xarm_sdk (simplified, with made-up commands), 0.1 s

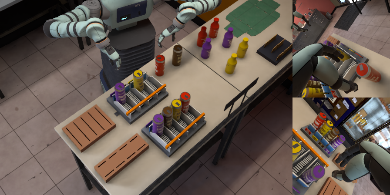R 548 -258 306, 0 0 -100, 93 36 0, 17, tips 10 25 104, 18 54 106, 3 55 105. L 466 57 245, 0 -1 -100, -8 100 -1, 64, tips 13 -1 105, 20 -77 105, 5 -78 105. Base. Camera 1531 -539 1511, -52 23 -82, 41 91 0
right.set_servo_cartesian([547.8, -258.0, 305.5, -179.8, 0.1, 110.9])
right.set_gripper_position(179)
right.move_thumb(10.2, 24.7, 104.5)
right.move_index(18.2, 53.9, 105.6)
right.move_middle(3.0, 54.7, 104.9)
left.set_servo_cartesian([466.0, 57.1, 244.6, -179.6, 0.2, -175.6])
left.set_gripper_position(672)
left.move_thumb(13.1, -1.1, 104.6)
left.move_index(20.2, -77.2, 105.2)
left.move_middle(5.1, -77.6, 105.2)
base.move(0.0, 0.0, 0.0)

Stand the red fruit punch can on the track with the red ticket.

right.set_servo_cartesian([551.6, -261.1, 302.9, -179.8, -0.1, 110.9])
right.set_gripper_position(177)
right.move_thumb(10.8, 24.1, 104.6)
right.move_middle(3.4, 55.1, 104.4)
left.set_servo_cartesian([469.8, 54.0, 243.2, -179.8, 0.1, -175.6])
left.set_gripper_position(669)
left.move_thumb(13.4, -0.4, 104.5)
left.move_middle(5.1, -78.0, 105.2)
base.move(0.5, 0.0, -0.1)
